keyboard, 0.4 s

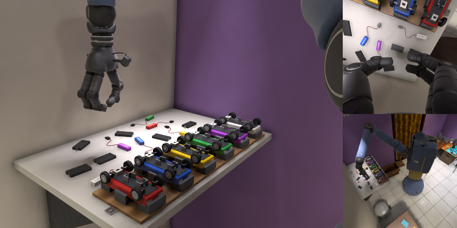R -188 253 824, 0 100 -1, -41 -1 -91, 30, tips 0 -27 159, 15 25 160, -15 25 160. Base. Camera 1231, 1 31 95, 100 -3 0

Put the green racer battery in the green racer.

> d49 w72 e5
